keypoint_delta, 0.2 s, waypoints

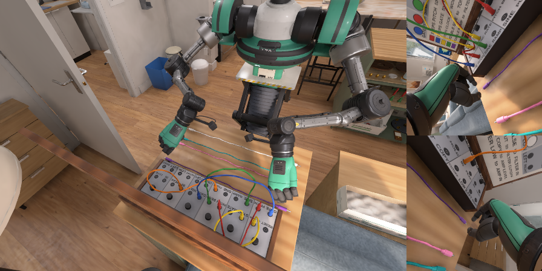R -178 572 462, -39 90 21, -47 1 -88, 9, tips 15 30 125, 15 64 125, 6 44 74, -10 40 66, -21 39 59. L 205 572 253, 38 90 -20, 47 0 88, 9, tips 15 -30 124, 16 -64 125, 7 -43 74, -10 -40 66, -22 -39 59. Base. Camera 635, -6 73 68, 100 8 0

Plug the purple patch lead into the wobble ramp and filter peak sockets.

R509506494482489511478489497t500495500i499505500m500500500r500500500l500500500 L490507504521489495512489480t500506500i499494500m500500499r500500499l500500500 B500500500
